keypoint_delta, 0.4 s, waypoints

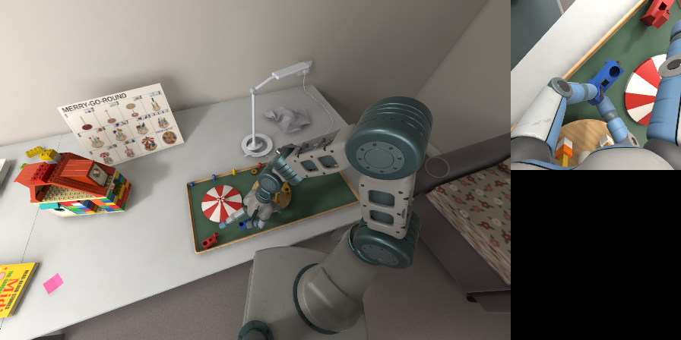R -10 700 270, -23 97 -8, -35 0 94, 4, tips 0 -11 156, 116 0 145, 0 13 157, -116 0 145. Base. Head 8 55. Camera 1525, 0 82 57, 100 0 0

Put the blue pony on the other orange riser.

R557410541496500507501500499t500518489i489500508m500473482r511500508 B500500500
